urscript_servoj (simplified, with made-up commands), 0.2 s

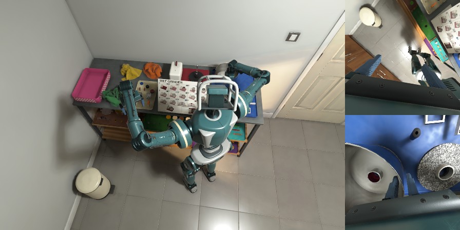R joints 92 76 -111 86 -88 71 128, 425 -495 106, -1 0 -100, -89 47 1, 22. L joints 15 135 9 99 139 -104 13, 294 393 518, 0 0 -100, 0 -100 0, 110. Torso joints 493. Base. Camera -458 485 1578, 48 -22 -85, -48 -88 -4
right: servoj([1.5974, 1.3190, -1.9377, 1.4993, -1.5348, 1.2432, 2.2269])
right: rq_move(205)
left: servoj([0.2625, 2.3615, 0.1527, 1.7298, 2.4309, -1.8177, 0.2293])
left: rq_move(0)
set_torso([0.493])
set_base([0.000, 0.000, 0.0000])

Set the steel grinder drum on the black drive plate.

right: servoj([1.5870, 1.3167, -1.9392, 1.4965, -1.5359, 1.2304, 2.2272])
